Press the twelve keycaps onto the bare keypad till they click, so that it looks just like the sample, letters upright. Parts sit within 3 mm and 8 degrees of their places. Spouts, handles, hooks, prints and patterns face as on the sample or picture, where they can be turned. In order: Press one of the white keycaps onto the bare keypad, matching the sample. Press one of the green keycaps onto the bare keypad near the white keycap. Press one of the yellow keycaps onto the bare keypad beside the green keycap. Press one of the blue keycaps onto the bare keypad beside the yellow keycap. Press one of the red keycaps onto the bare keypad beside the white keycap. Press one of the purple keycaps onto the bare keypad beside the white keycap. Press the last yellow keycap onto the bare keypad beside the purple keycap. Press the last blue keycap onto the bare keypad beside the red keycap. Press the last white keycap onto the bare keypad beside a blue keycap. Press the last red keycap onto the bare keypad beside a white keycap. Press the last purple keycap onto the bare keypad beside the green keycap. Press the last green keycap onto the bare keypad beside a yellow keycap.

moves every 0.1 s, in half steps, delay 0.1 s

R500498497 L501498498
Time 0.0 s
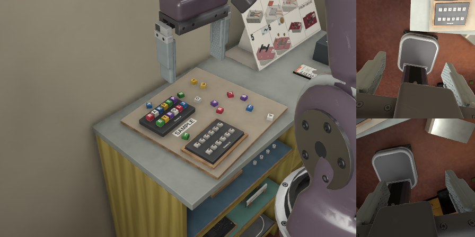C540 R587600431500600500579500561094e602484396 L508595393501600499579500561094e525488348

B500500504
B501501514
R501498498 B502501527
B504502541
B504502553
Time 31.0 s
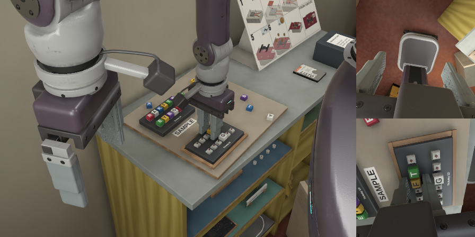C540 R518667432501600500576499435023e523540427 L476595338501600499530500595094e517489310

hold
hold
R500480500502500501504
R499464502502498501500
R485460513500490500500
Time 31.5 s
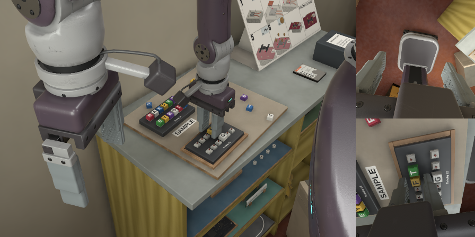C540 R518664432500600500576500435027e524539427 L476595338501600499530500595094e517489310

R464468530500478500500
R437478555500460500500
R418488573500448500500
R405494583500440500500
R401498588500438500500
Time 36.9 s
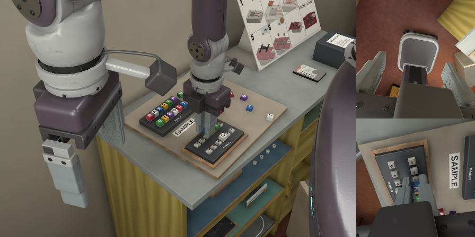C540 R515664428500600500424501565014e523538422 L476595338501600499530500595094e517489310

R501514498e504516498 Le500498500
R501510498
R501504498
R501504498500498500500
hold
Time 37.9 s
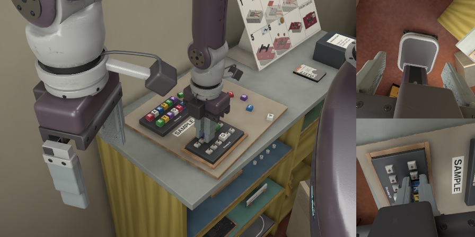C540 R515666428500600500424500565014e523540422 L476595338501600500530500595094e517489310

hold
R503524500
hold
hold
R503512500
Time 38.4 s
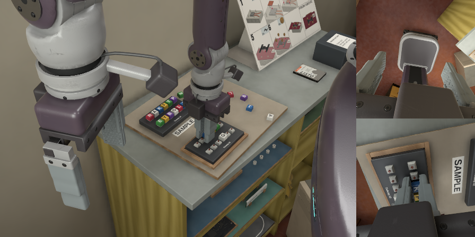C540 R515666428500600500424500565014e524540422 L476595337501600500530500595094e516489310

R503502500500500500510
R503500500500500500509
R501498498
hold
hold
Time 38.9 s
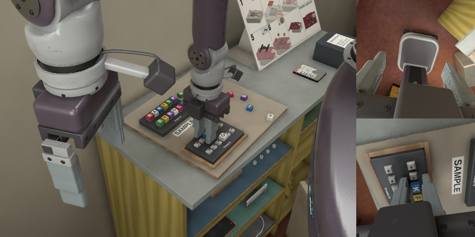C540 R515667428500600500424500565023e524540422 L476595338501600499530500595094e517489310

hold
hold
hold
hold
R501482498500500500504
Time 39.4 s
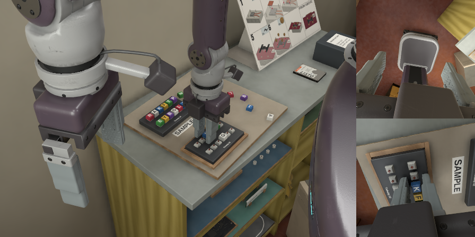C540 R515666428500600500424500565023e524540421 L476595338501600499530500595094e517489310

R503464502500502500500
R510462520500510500500e513466515 Le499502502
R520470543500520500500e524478531
R529480573500532500500e540488549
R541486598500544500500e553496559
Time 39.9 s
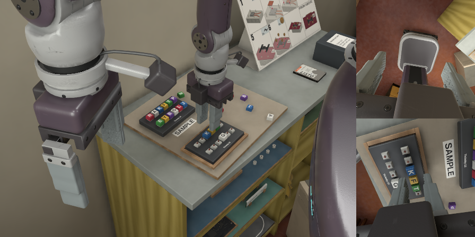C540 R518659434500600500430500572027e527534424 L476595338501600500530500595094e517489310

R548492614500550500500e560506567
R552498619500552500500
R549504617501552498500
R544508606501548498500
R536510581503536500500
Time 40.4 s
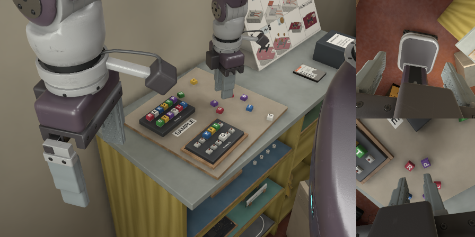C540 R529659463499600499468501595027e542536440 L476595338501600499530500595094e517489310

R525512555503526500500
R513508528
R505502509501504498500
R500498500
hold
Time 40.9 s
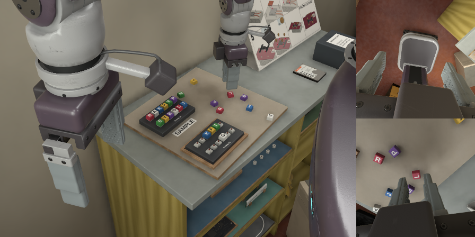C540 R534661474500600499483501599027e548541445 L476595338501600499530500595094e517489310

R501500498
R500512500
R498526499
R500536497
R501536498503502500500
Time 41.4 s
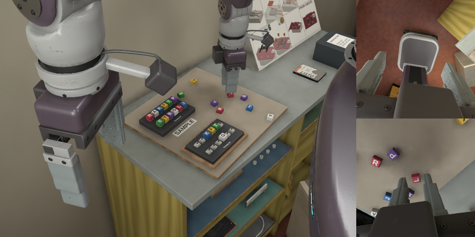C540 R533665474500600499483501599027e547544446 L476595338501600499530500595094e517489310

R501528498
R500516497
R500506497
hold
R501498498
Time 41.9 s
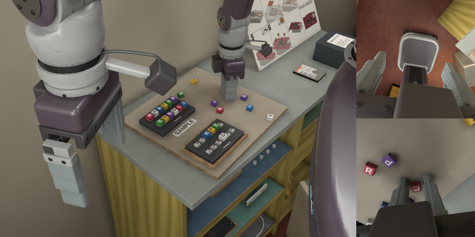C540 R533671474500600500484500599027e546550446 L476595338501600499530500595094e517489310

R501498498500500500473
hold
hold
hold
hold
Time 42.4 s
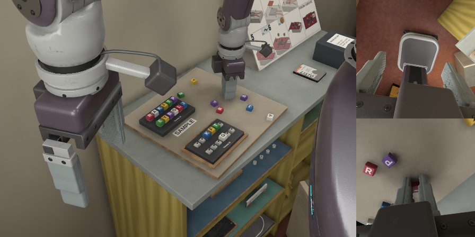C540 R533671474500600500484500599014e546550446 L476595338501600499530500595094e517489310

hold
R501478498
R501458498500502500500
R499448489500516500500
R498452476500536500500
R498464460500562500500
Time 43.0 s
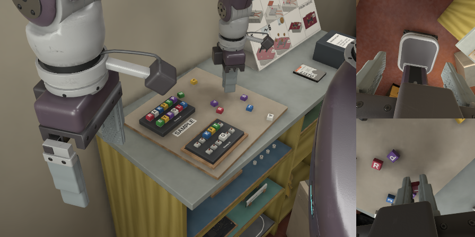C540 R533662472500600501496499600014e546541445 L476595338501600499530500595094e517489310

R496478446499582502500
R496488441499596502500
R495492438500600500500
R495496435498602499500
R495496435500604500500
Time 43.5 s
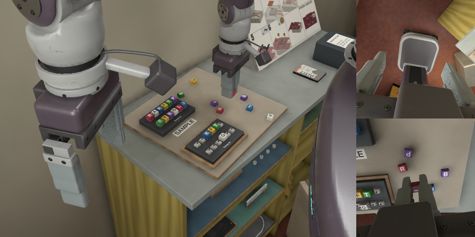C540 R532659459500600501564499577014e544536440 L476595338501600499530500595094e517489310

R495498435499606502500
R495500435499606502500
R496502436500604500500
R495502438500602500500
R497504439500598500500
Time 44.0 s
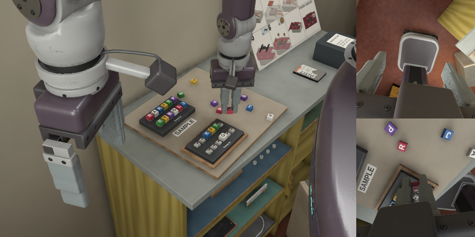C540 R530659443500600500600500494014e538533434 L476595338501600499530500595094e517489310

R497504445500590500500
R496506459500570500500
R497506472500546500500
R499502484500524500500
hold
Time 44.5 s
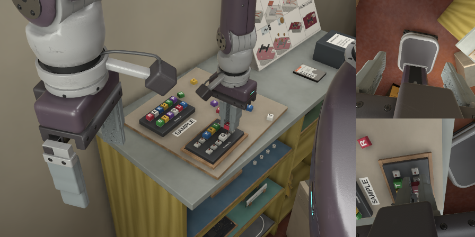C540 R529661432500600500577500436014e535534426 L476595338501600499530500595094e517489310

hold
hold
R501508498
R501516498
R501520498
R500518500
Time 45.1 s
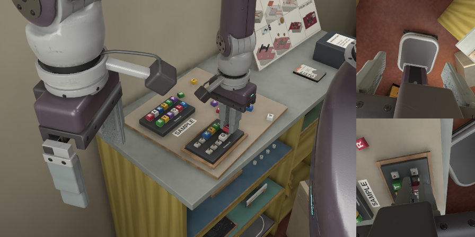C540 R529663432500600500576500435014e535536426 L476595338501600499530500595094e517489310

R501514498
R501510498
R501504498
hold
hold
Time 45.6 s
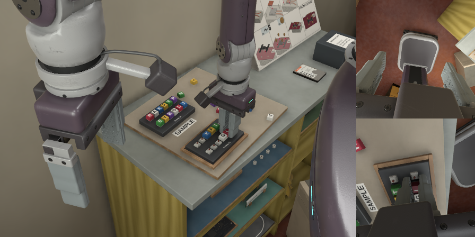C540 R529666432500600500576500435014e535539425 L476595338501600499530500595094e517489310

R501510498
R501516498
R501522498
R501526498
hold
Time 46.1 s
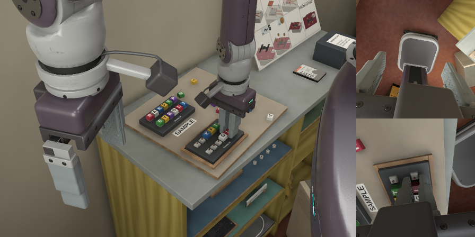C540 R529666432500600500576500435014e535540425 L476595338501600500530500595094e517489310

hold
hold
hold
R501512498
R501502498500500500510
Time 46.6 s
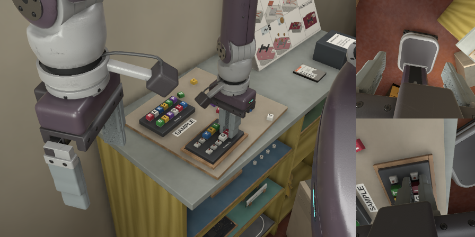C540 R529666432500600500576500435014e536540425 L476595338501600500530500595094e517489310

R501500498500500500509
hold
hold
R502496497500500500500
hold
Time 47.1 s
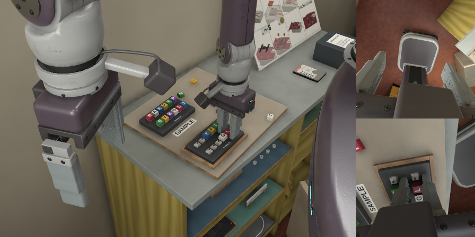C540 R529667432500600500576500435023e536540425 L476595338501600499530500595094e517489310

hold
hold
R501482498500500500504
R503464502
R508462522
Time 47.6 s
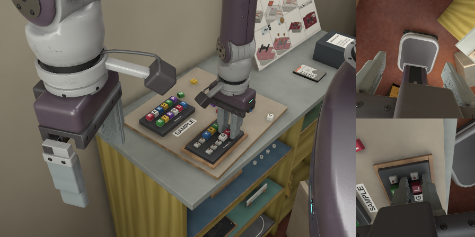C540 R529665432500600500576500435027e536539425 L476595338501600499530500595094e517489310

R518472542500498500500
R526482571
R533490591500496500500e521490590 Le499502502
R540498605e535502585 Le499502502
R545504614500496500500
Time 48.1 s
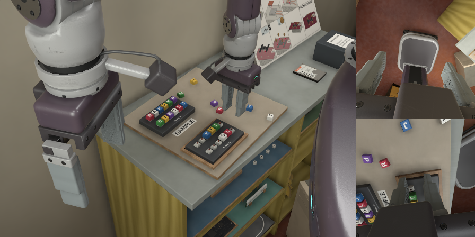C540 R534658446500600500577500436027e540532438 L476595338501600500530500595094e517489310

R544508606
R534510580501498498500
R520510546
R506506518503498500500
R502500504
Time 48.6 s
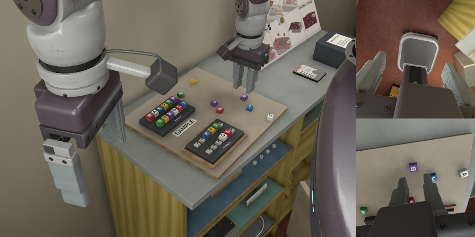C540 R543661469500600499579499438027e551537449 L476595338501600499530500595094e517489310

hold
hold
R501514498
R501528498501500498500
R501536498
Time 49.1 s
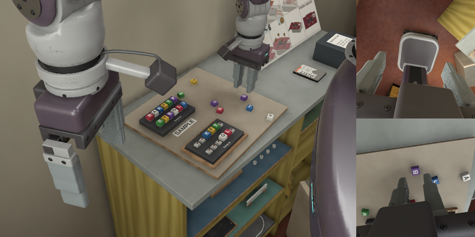C540 R543662470500600500579500439027e551538449 L476595338501600499530500595094e517489310

R501534498
R501528498
R501516498
R501506498
R501500498
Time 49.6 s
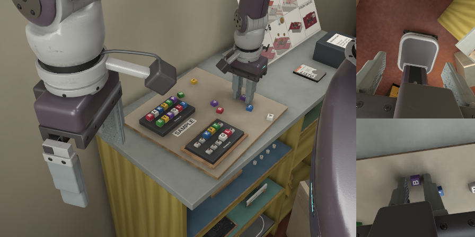C540 R543670470501600500579499439027e551546450 L476595338501600499530500595094e517489310

hold
R501498498500500500473
hold
hold
hold
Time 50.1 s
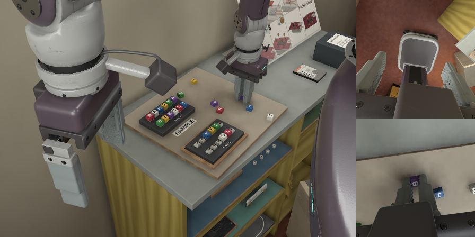C540 R543671470501600500579499439014e551547450 L476595338501600499530500595094e517489310

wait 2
R501478498
R499458494
R490448477
R480452451
R466460420500502500500
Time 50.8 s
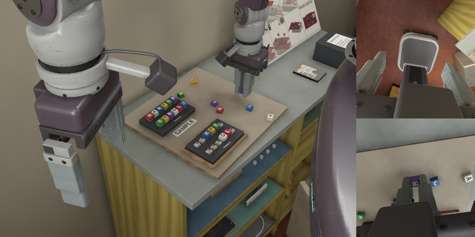C540 R542663467500600500579500438014e550540449 L476595338501600499530500595094e517489310

R454472396
R447486380499504502500
R446494374
R450502375500504500500
R455508386
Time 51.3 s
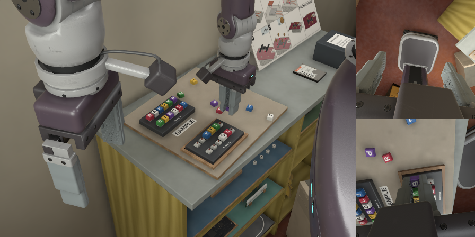C540 R529658440500600501577500436014e535531436 L476595338501600499530500595094e517489310

R464514413
R474514439497502500500
R487510467
hold
hold
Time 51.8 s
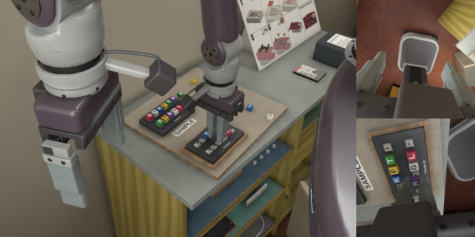C540 R522661423501600500576499435014e522534423 L476595338501600499530500595094e517489310

hold
R501506498502500501500
R501516498
R501520498
R503518500
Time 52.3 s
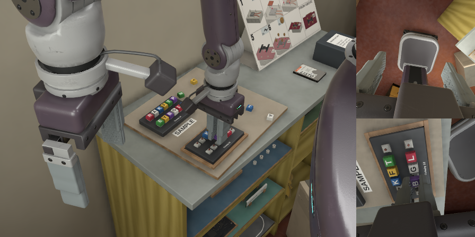C540 R522664423500600500576500435014e521536423 L476595338501600499530500595094e517489310

R501514498
R501510498
R501506498
hold
hold
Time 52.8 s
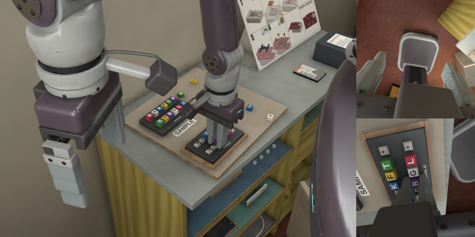C540 R522666423500600501576500435014e521539424 L476595338501600500530500595094e517489310

R501510498
R501516498
R501522498
R501526498
hold
hold
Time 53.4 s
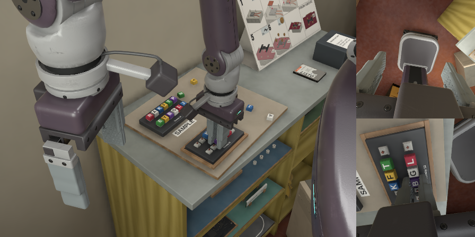C540 R522666423500600501576501435014e521540424 L476595338501600500530500595094e517489310

hold
R501512498
R501502498497500500510
R501500498497500500509
hold
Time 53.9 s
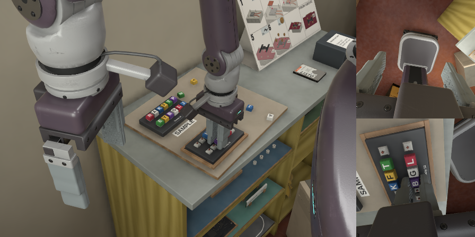C540 R522667423500600500576500435024e521540424 L476595338501600499530500595094e517489310

hold
hold
hold
hold
hold
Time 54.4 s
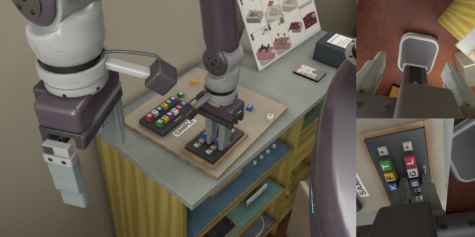C540 R522666423500600500576500435023e521539424 L476595338501600499530500595094e517489310

hold
hold
R501480498500500500504
R500464503500498500500
R498464519502488501500
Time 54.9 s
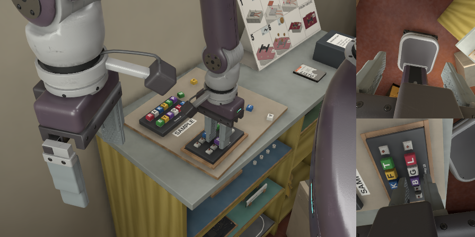C540 R522664423500600500576500435027e521538424 L476595338501600499530500595094e517489310

R494474541502474501500
R487482569500456500500
R483488593501444498500
R482492608501434498500
R480492616500430500500
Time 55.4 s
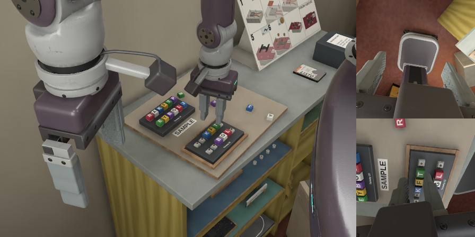C540 R519659439500600501594500465027e527532429 L476595338501600499530500595094e517489310

R479494618500428500500
R480498616500428500500
R480500616503428500500
R479502615503428500500
R481506609502432501500
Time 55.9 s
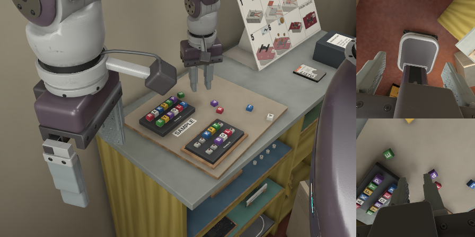C540 R513658470500600500596500528027e533539441 L476595338501600499530500595094e517489310

R482508598502440501500
R487510576502454501500
R489510553503466500500
R495506526503482500500
R497502508
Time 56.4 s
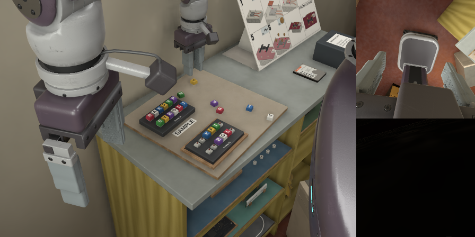C540 R510661490500600499575501566027e537556446 L476595338501600499530500595094e517489310

hold
hold
R501512498
R500528500500502500500
R501536498
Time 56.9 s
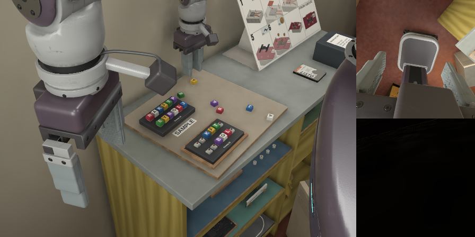C540 R510663491500600500575500567027e537559446 L476595338501600499530500595094e517489310

R500534500
R501526498
R501518498
hold
hold
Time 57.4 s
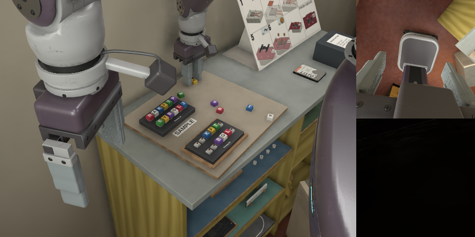C540 R510671491500600500575500566027e538569445 L476595338501600499530500595094e517489310

hold
R501498496502500501473
hold
R501496498500500500500
hold
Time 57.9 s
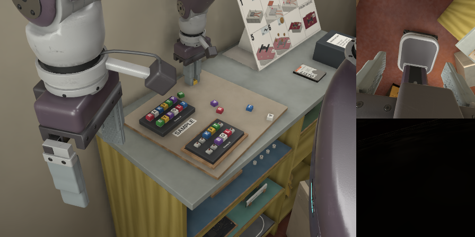C540 R509671491499600500575500566014e538568445 L476595338501600499530500595094e517489310

hold
hold
R500478497
R501458493500498500500
R504448475500486500500
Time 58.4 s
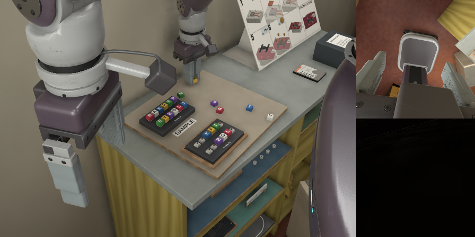C540 R509668491499600500575500566014e538567446 L476595338501600499530500595094e517489310

R508450453500470500500
R512460423498448499500
R514472397498432499500
R515484380498420499500
R517490374498416499500
